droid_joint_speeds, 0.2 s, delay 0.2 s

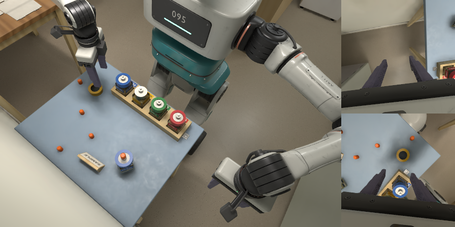R joints 84 53 -77 131 -87 98 -43, 333 -190 139, -1 1 -100, -86 -51 0, 76. L joints 97 72 -86 105 -85 100 -147, 420 385 179, 0 -1 -100, 0 -100 1, 68. Torso joints 346. Base. Camera 608 272 800, -42 -22 -88, -60 79 9

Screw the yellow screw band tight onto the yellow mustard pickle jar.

[-0.41, 0.17, -0.24, -0.08, -0.54, -0.37, -0.73, 0.41, 0.00, 0.00, 0.00, 0.00, 0.00, 0.00, 0.00, 0.47, 0.000, 0.000, 0.000, 0.00]
